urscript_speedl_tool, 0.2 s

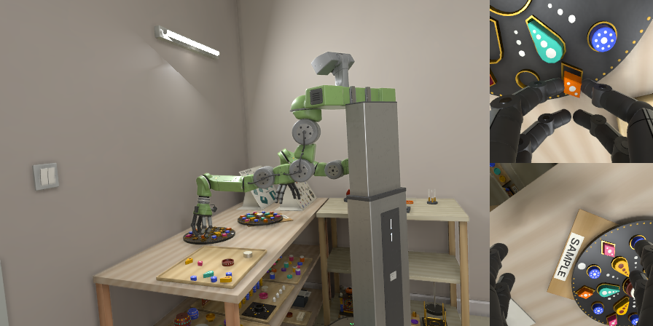R 225 378 1966, 0 100 0, -80 0 -60, 126, tips 18 -74 147, 18 74 147, -18 74 147, -18 -74 147. L -247 450 1608, -16 97 -16, 74 0 -68, 14, tips 18 16 147, 18 -14 147, -18 -7 144, -18 10 144. Base. Camera 497, -1 7 100, 100 7 0

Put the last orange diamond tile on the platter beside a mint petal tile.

speedl(in_tool([0.000, 0.000, 0.000, 0.00, 0.00, 0.00]), a=5) # right
rq_move(0) # right
set_thumb([0.000, 0.000, 0.000]) # right
set_index([0.000, 0.000, 0.000]) # right
set_middle([0.000, 0.000, 0.000]) # right
set_ring([0.000, 0.000, 0.000]) # right
speedl(in_tool([0.007, -0.001, 0.033, -0.01, 0.00, -0.03]), a=5) # left
rq_move(255) # left
set_thumb([0.000, -0.004, -0.005]) # left
set_index([0.000, 0.010, -0.005]) # left
set_middle([0.000, 0.011, -0.005]) # left
set_ring([0.000, -0.012, -0.005]) # left
set_base([0.000, 0.000, 0.00])
